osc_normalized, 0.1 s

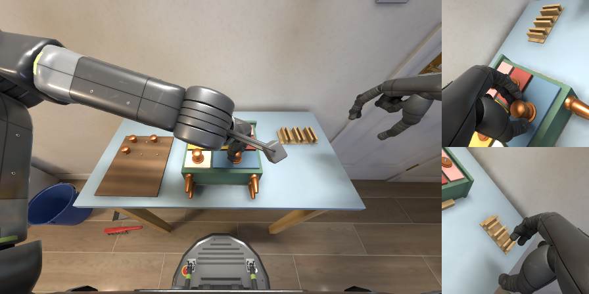R 381 -344 230, 0 0 -100, 94 33 0, 55, tips 15 12 125, 24 81 125, 6 82 125, -10 40 66, -22 39 59. L 367 -44 135, 0 0 -100, -86 50 0, 29, tips 15 -25 125, 24 -69 126, 6 -69 125, -10 -40 66, -22 -39 59. Base. Head 0 46. Camera 133 -1 469, 60 0 -80, 0 -100 0

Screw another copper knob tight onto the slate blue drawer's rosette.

[-0.001, -0.004, -0.001, 0.000, 0.000, 0.000, -0.14, 0.000, 0.000, 0.000, 0.000, 0.000, 0.000, 0.000, 0.000, 0.000, 0.000, 0.000, 0.000, 0.000, 0.000, 0.000, -0.003, -0.005, -0.004, -0.007, -0.003, 0.320, 0.39, 0.000, 0.000, 0.000, 0.000, 0.000, 0.000, 0.000, 0.000, 0.000, 0.000, 0.000, 0.000, 0.000, 0.000, 0.000, 0.000, 0.000, 0.000, 0.000, 0.000]
